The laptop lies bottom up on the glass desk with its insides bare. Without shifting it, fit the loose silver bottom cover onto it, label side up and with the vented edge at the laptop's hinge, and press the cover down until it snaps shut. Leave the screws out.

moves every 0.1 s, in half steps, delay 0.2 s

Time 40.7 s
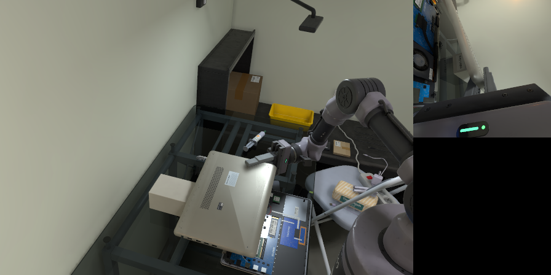C535 R545676459411497454501400505010e613606456

R578506472506498499500
R571504475506498499500
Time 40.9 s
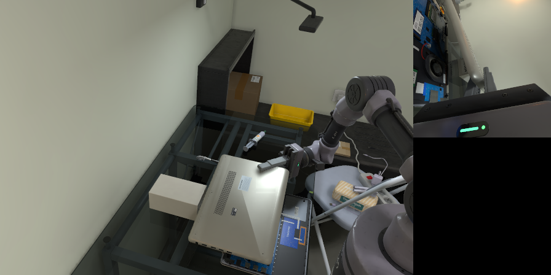C535 R556677455411498454501400503010e622604457

R562502478506498499500
R550500482
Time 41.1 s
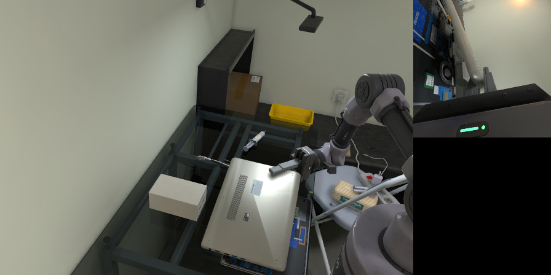C535 R563678452411500454500400501010e625603457

R534500488503500499500
R519502493
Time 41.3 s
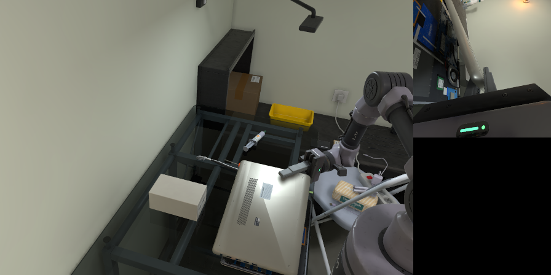C535 R571678450411502454499400497010e632600457

R509502497
R503500499
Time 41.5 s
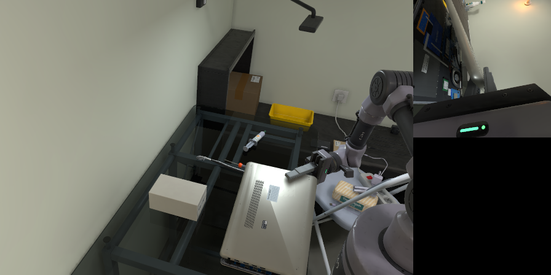C535 R574678449411503454498400497010e634600457

hold
hold
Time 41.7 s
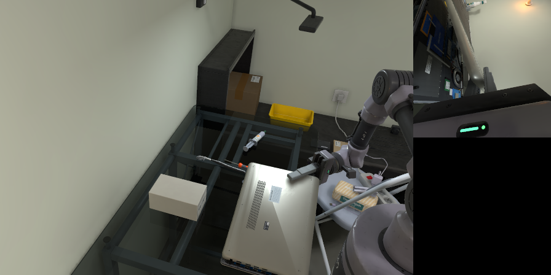C535 R575678448411503454498400496010e634600457

R500504500499500502500
R500508500
